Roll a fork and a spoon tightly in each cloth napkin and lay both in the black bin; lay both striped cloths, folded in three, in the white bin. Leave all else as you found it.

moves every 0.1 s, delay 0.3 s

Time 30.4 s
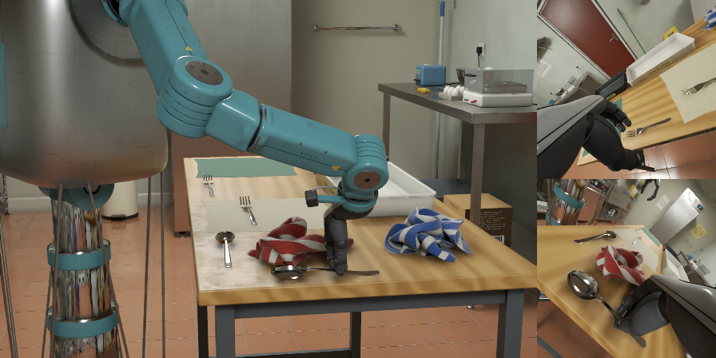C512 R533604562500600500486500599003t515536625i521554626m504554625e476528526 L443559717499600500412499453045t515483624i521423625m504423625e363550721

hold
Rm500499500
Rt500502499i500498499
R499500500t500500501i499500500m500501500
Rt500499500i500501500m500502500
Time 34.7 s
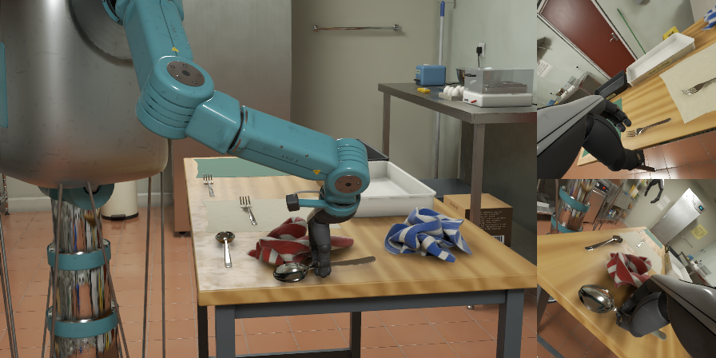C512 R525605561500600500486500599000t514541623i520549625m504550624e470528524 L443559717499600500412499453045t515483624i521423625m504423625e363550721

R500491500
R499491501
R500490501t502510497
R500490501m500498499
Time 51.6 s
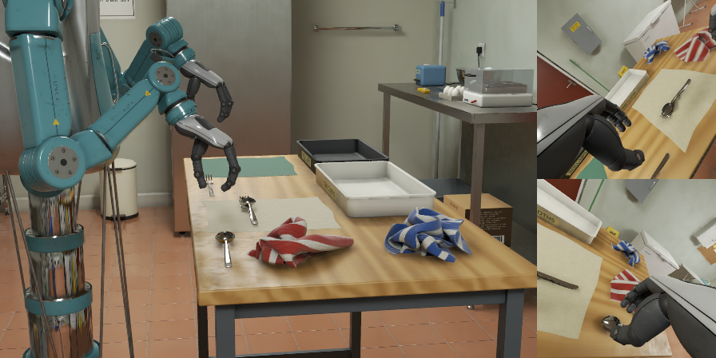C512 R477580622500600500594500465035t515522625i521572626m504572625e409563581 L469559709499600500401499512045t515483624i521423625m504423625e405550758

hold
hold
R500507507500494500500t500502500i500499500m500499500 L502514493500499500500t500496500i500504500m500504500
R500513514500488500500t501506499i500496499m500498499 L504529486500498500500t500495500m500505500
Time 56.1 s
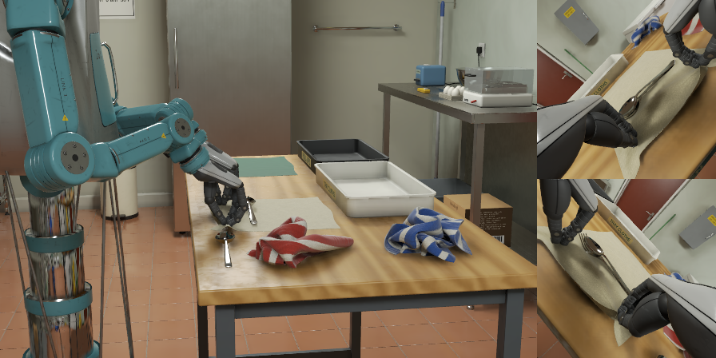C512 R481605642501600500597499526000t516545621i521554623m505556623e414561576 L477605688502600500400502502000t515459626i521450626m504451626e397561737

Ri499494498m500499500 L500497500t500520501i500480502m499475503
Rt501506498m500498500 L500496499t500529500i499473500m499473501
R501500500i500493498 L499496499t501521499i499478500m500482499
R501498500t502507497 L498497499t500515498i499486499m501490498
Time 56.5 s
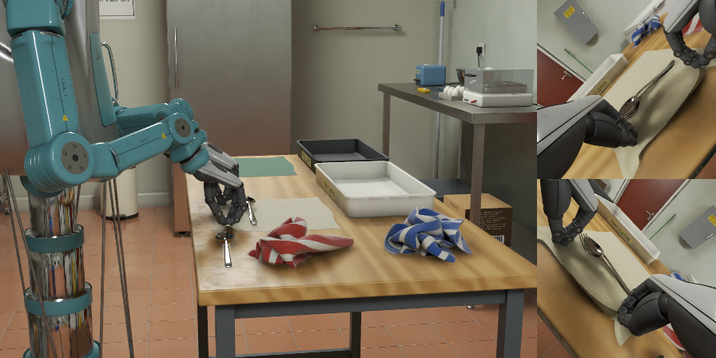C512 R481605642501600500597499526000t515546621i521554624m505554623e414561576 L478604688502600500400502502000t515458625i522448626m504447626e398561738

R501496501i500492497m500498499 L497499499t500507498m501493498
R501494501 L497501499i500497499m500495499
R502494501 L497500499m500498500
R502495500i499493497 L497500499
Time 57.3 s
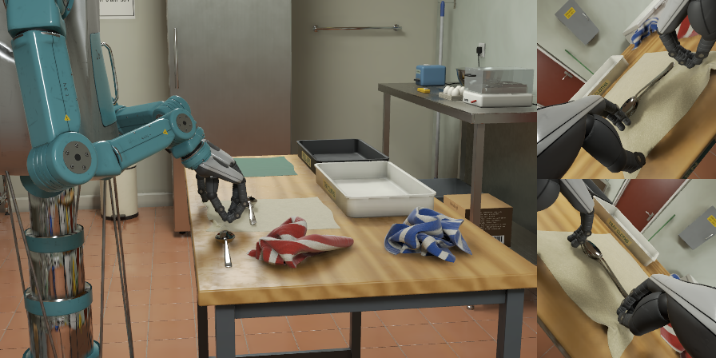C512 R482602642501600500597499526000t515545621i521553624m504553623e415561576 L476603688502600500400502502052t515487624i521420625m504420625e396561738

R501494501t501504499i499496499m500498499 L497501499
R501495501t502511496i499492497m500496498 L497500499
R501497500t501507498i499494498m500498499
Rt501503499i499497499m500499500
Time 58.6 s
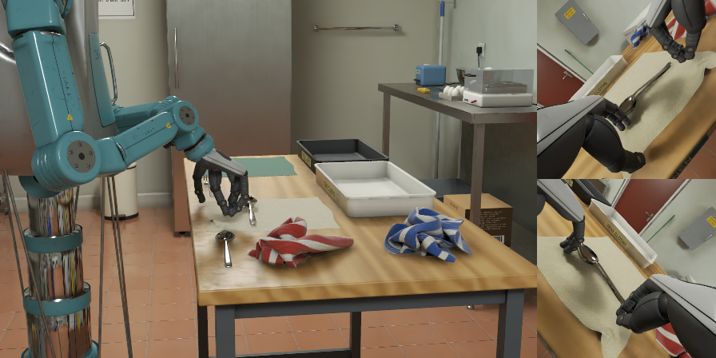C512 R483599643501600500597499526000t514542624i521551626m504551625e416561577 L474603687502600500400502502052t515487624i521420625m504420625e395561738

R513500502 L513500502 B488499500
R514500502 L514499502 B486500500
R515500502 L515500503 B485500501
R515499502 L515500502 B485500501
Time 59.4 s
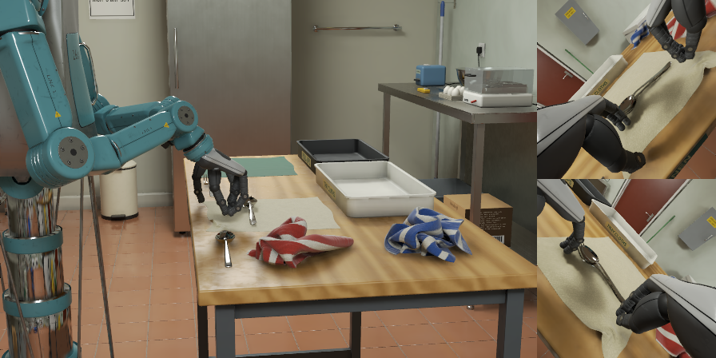C512 R483599643501600500597499526000t514542624i522551626m504550625e413559580 L474603687502600500400502502052t515487624i521420625m504420625e392560734

R515500503 L516499503 B485500500
R515500503 L515499502 B486499500
R514500502 L514500501 B487499501
R512500501 L513500501 B487500501
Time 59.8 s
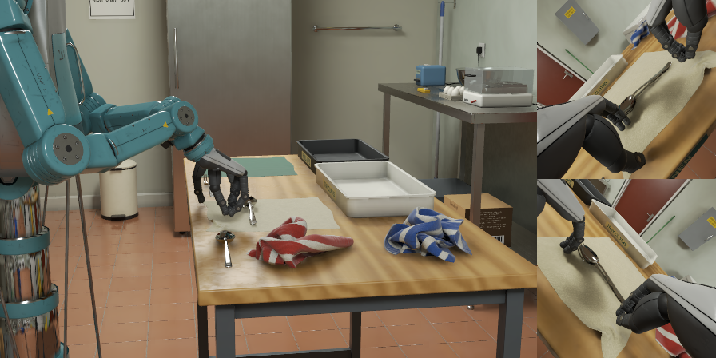C512 R483599643501600500597499526000t514542624i522551626m504550625e411558581 L474603688502600500400502502052t515487624i521420625m504420625e390559732

R510500501 L511500502 B489500500
R509500502 L509500502 B491499500
R509500501500501500500 L508500501500501500500 B492499500
R507500501 L507500500 B494500500
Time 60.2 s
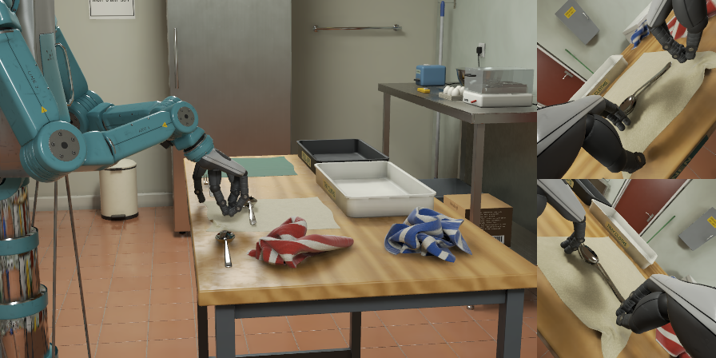C512 R483599643501600500597499526000t514542624i522551626m504550625e409557583 L474603687502600500400502502052t515487624i521420625m504420625e388558730

R504500501 L504500501 B496500500
R502500501
hold
hold
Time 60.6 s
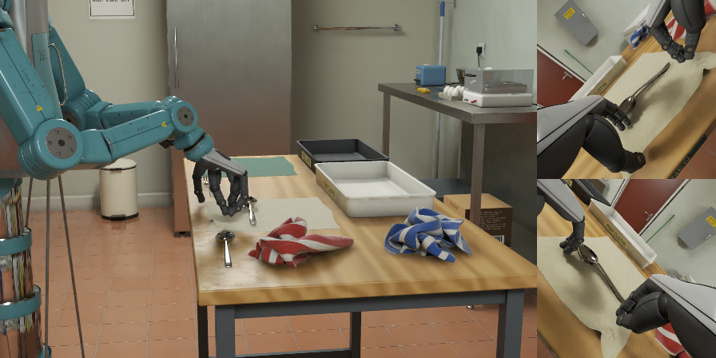C512 R483599643501600500597499525000t514542624i522551626m504550625e408556584 L474603687502600500400502503052t515487624i521420625m504420625e388557729

hold
hold
R498500500500500499500t501500500i500501500m500503501 L498500500500500499500t500505500i500494500m500495500
R496501499500500498500t500484502i501512502m500514502 L497500500500500498500t500511500i500489500m500489500
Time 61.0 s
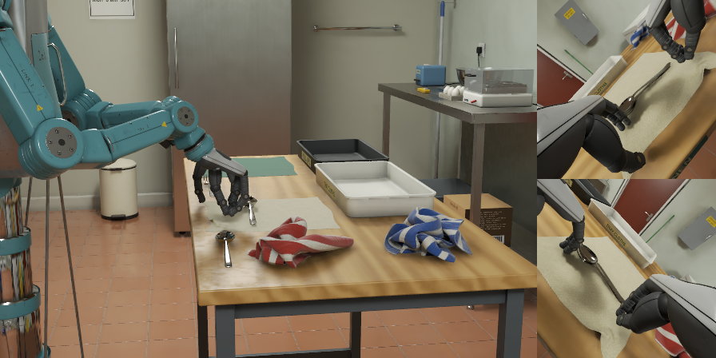C512 R483599643501600500597499525000t514542624i522551626m504550625e408556584 L474603687502600500400502503052t515487624i521420625m504420625e388557729

R494501499501500498500t500466501i502536502m500532501 L496499500500500498500i500490500m500489500
R494501498501500498500t500464500i500536500m500533500 L496499500500500498500i500494500
R494502498501500498500t501476498i498524497m500522498 L496500500500500498500
R495502499500500498500i498509497m500512498 L496500500500500498500
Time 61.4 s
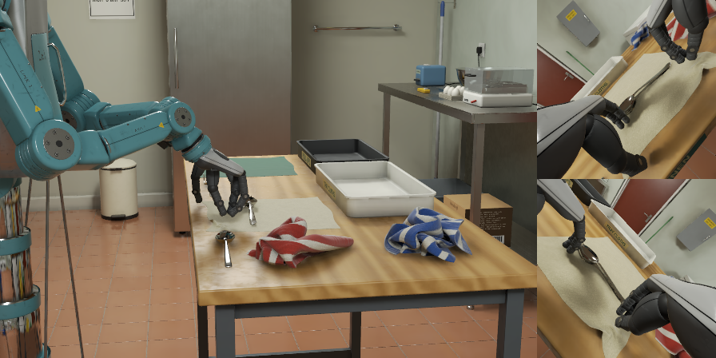C512 R482599643503600501597497525024t515527626i523566628m504566627e406557583 L473603687504600500400504503070t515495624i521410625m504410626e386558729

R495501499500500498500t500497499m500505499 L496499500500500498500
R494501499501500498500 L496499500500500498500
R494501499501500498500 L496500500500500498500
R495502499500500498500 L496500501500500498500
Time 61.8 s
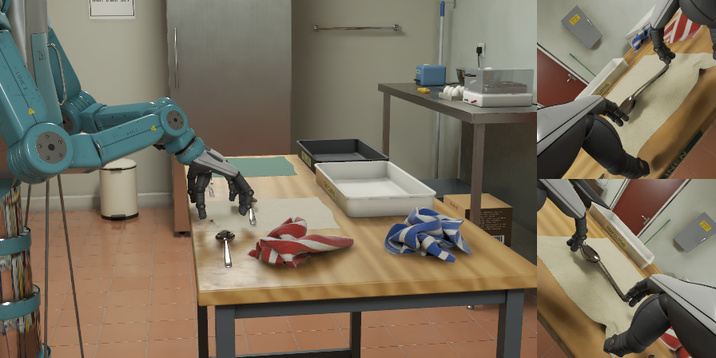C512 R480600642506600502597494525071t515504624i521590625m504590625e403558581 L472603687507600500400507503074t515498624i521408625m504408625e384559730

R495502499500500498500 L496500501500500498500
R495501499501500497500 L496499500500500498500
R494501499 L496499499500500498500
R494502499500500498500 L496499500500500498500
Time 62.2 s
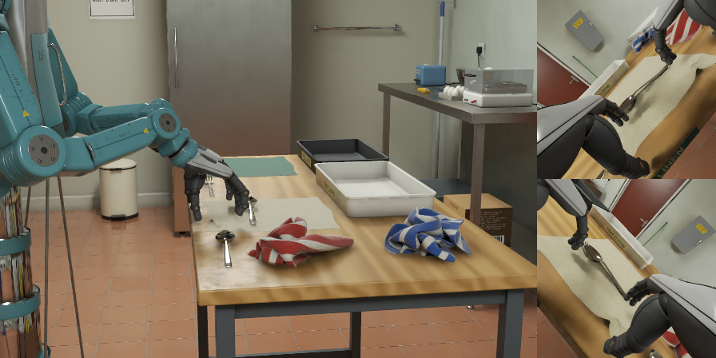C512 R477600642509600502596490525071t515503624i521590625m504590625e400559580 L470603688510600500401510503074t515498624i521408625m504408625e381559731

R495501499500500498500 L496500500500500498500
R494501499501500498500 L497500501500500498500
R494502498501500498500 L497500500500500498500
R495502498501500498500 L496499500500499498500
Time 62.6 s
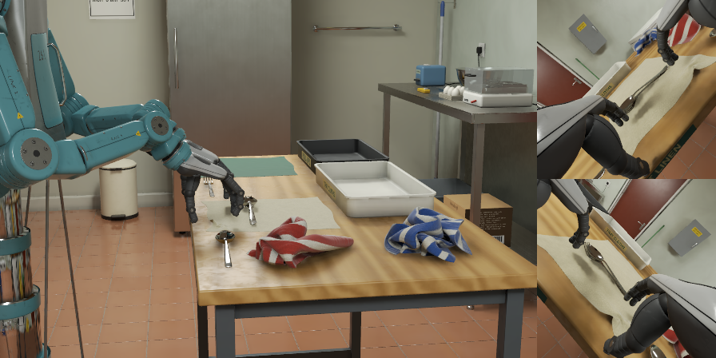C512 R475601641513599503596487525071t515503624i521590625m504590625e397560578 L468602687513599500401513503074t515498624i521408625m504408625e379560731

R495501499500500498500 L496499500500499498500
R495501499500500497500 L496500501500500498500
R494502499 L496500501500500497500
R495502499501500498500 L496500500
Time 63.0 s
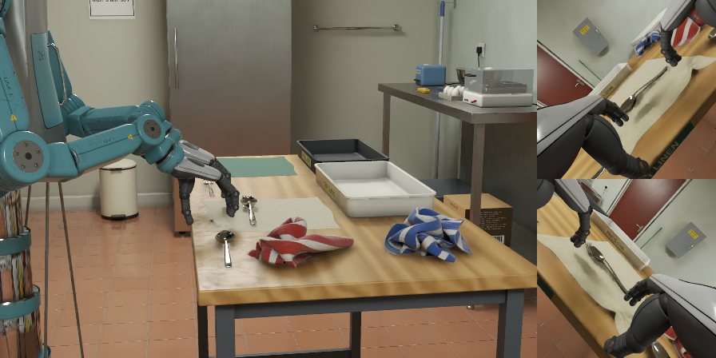C512 R473601641516599504595484525071t515503624i521590625m504590625e394561577 L467602687516599500401516502074t515498624i521408625m504408625e376560732

R497503499 L498502499500500499500
R499505499 L500505500
R501507500 L501507500
R501507501 L501507500
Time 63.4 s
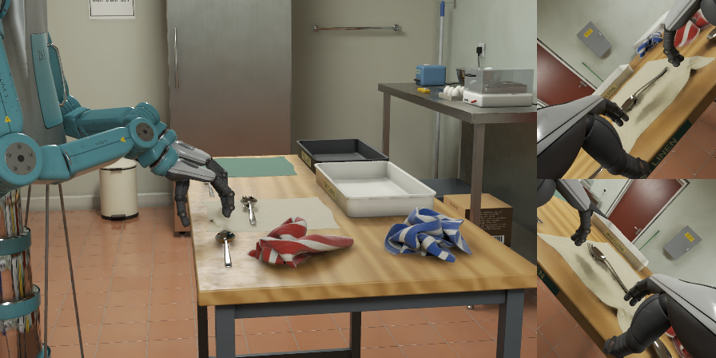C512 R471602640519598505595481525071t515503624i521590625m504590625e391561576 L466602688519598500402519502074t515498624i521408625m504408625e374561732

R501506500 L500506500
R500506500 L500506500
R500506500 L501506500
R500505500 L501505500
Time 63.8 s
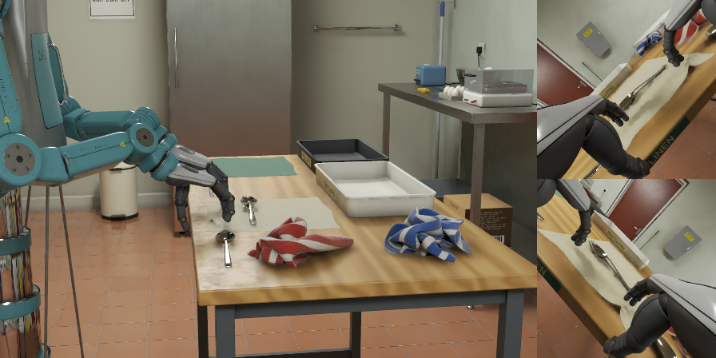C512 R471605640519598505595481525071t515503624i521590625m504590625e391561576 L466605688519598500402519502074t515498624i521408625m504408625e374561731

R501504500 L501503500
L500502500
R500501500
hold
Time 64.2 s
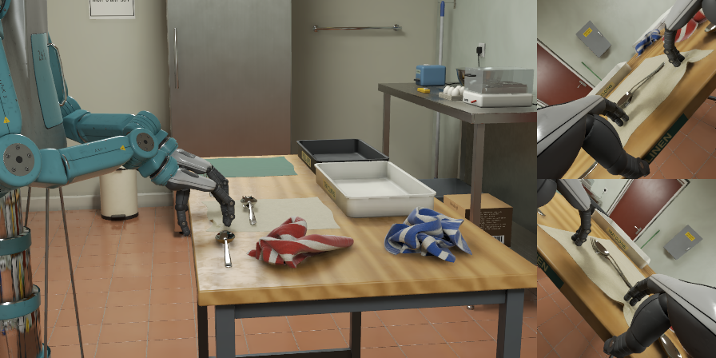C512 R471607640519598505595481525071t515503624i521590625m504590625e391561577 L466607688519598500402519502074t515498624i521408625m504408625e374561731

hold
R499501500500500499500t500504500i500498500m500499500 L499501500500500499500t500496501i500501500
R498501500t500508500i500495500m500498500 L497501500t501492501i500504501m500502500
R497501500501500499500t500504500i500496500m500496500 L496501500500500498500t500496500i500505500m500505500
R497501499501500498500t500505500i500497500m500497500 L497501500500500498500t500501500
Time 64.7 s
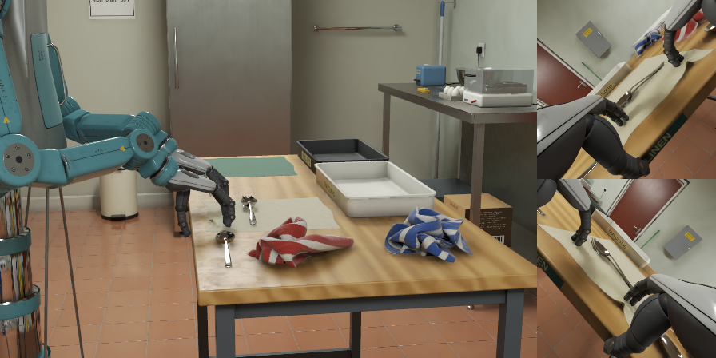C512 R471607640520598505595480525071t515504624i521590625m504590625e390561577 L466607688519598500402519502074t515497624i521409625m504408625e373561731

R497501499500500498500t501510500i500494500m500495500 L497501500500500498500i500503500m500505500
R497501499500500498500t501511500i500493500m500495500 L497501500500500498500i500505500m500505500
R497500500501500498500t501514499i500491500m500493500 L496501500500500498500i500504500m500505500
R497501499501500498500t501516498i500490499m500493499 L496501499500500498500t500501500i500504500m500505500
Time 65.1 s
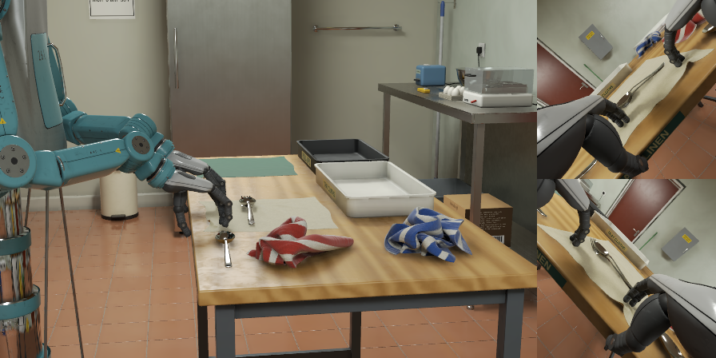C512 R470607640522597506594477525060t515511624i521584625m504588625e388562576 L465607688522598500403522502067t515495625i521414625m504411625e371561731

R498501499501500497500t501515498i500490499m500493499 L497501499500500497500i500503500m500505500
R498501499500500497500t501515498i500490499m500493500 L497501500500500497500t500501500i500505500m500505500
R498501500500500497500t501515498i500491499m500495500 L497501500500500497500t500501500m500505500
R498501500501500497500t500515498i500492499m500495500 L497501500500500497500i500505500m500505500
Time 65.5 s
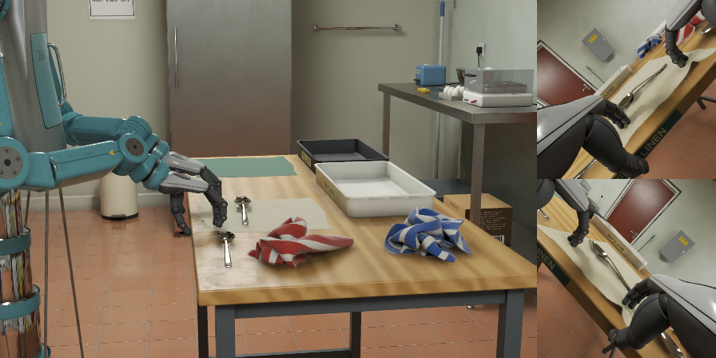C512 R468607640526596507593473525045t516518624i521577625m504579624e385562576 L463607687526597500403526502063t515496625i521419626m504416625e368562731

R499502500501500497500i500492499m500496500 L497501500500500496500t500501500m500505500
R499502499501500496500t501513497i499493499m500496500 L496501500500500496500i500505500m500505500
R498502499501500496500i499494499m500496500 L497501500500500496500m500505500
R498502500501500496500t501513497i500494499 L497501500499500496500t500501500i500505500m500506500
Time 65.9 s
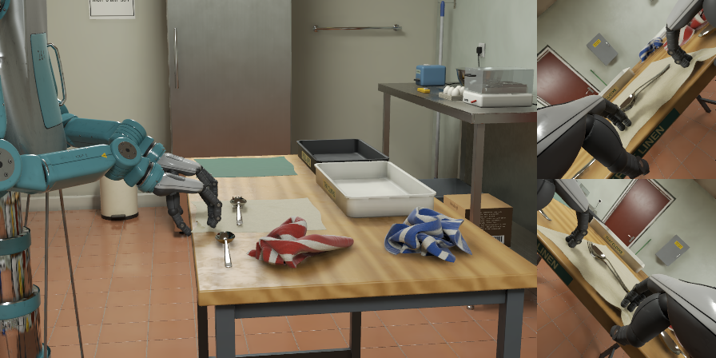C512 R467607640530595508592468524034t515523624i521571624m504573624e382562575 L462608687531595500405531502059t515496625i521424626m504421626e365562731

R499502500501500495500t501513497i500494499m500496499 L497501500500500495500i500503500m500506500
R499502499501500495500i500494499e492500500 L496501500500500494500t500497500i500503499m500501499
R498501499502501494500t501512497i500494499m500497499 L496501499500500494500t500499500i500503500m500503500
R498501499502501494500t501507499i500497500m500499501 L497501499500499493500t500494500i500504500m500506500e489501495
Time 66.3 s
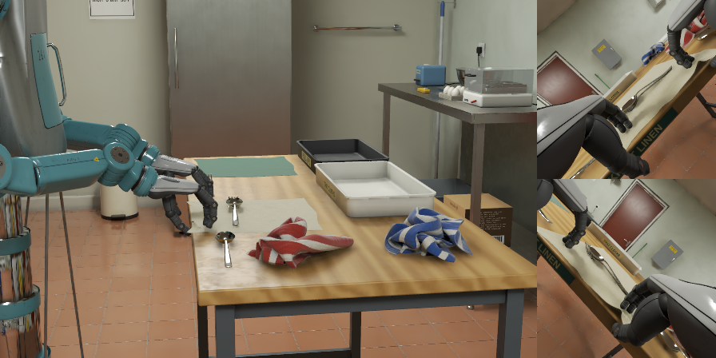C512 R466607640537592510589462524026t515527623i521567624m504570624e377563576 L461607687537593499407537502054t515497625i521429626m504426626e360563730

R498501500502500493500t500502500i500501500m500501501 L497501500500499492500t500489500m500505500
R498501500502500492500i500500501m500501501 L496501500500500491500t500489500i500504500m500506500
R497501500502500491500t500502500 L496501500500500491500t500488500
R497502500502500491500i500499500m500499500e485500508 L496502499500500491500t500487500
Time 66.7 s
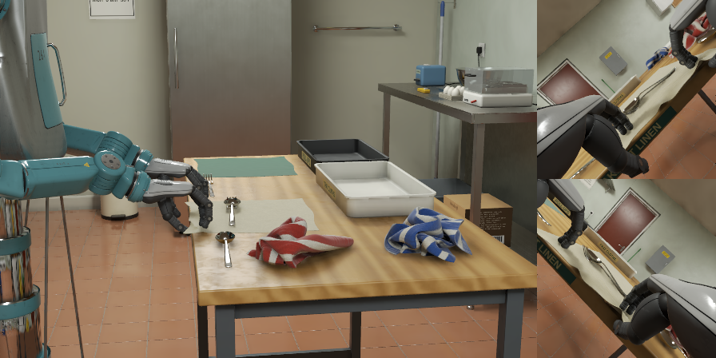C512 R465608639545588512586453522020t516531623i521564624m504568624e372563577 L459608687547588499412547501044t515491625i521433625m504431626e355563727

R498502500501500494500t500503500i500499500 L497502499500500494500t500487500e492500493
Ri500499500m500498500 Lt501496499i500505499m500504499
R500500500i500499500 Lt500497499i500501500m500502499
Rt500502500i500498500m500498500 L500500500t500496499i500501500m500502499
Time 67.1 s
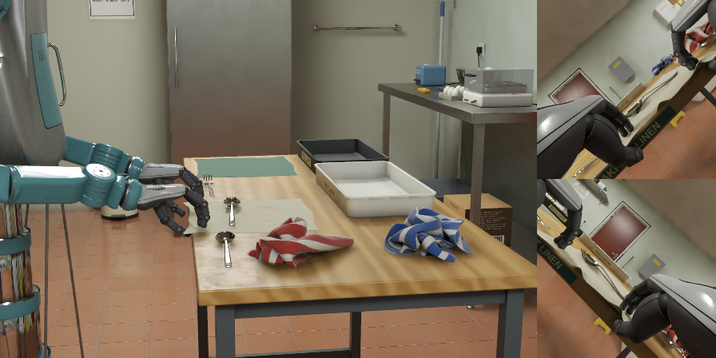C512 R464608639555582514580443521019t516532623i521564625m504568625e366563580 L458608687557582499418557501026t515476625i521436625m504434626e350563723

Lt500491499i500503499m500503499
Rt500503500 Lt500498500i500499500m500501500
Ri500498499m500499500
Rt500503499m500498500 Lt500501501i500499501m500502500
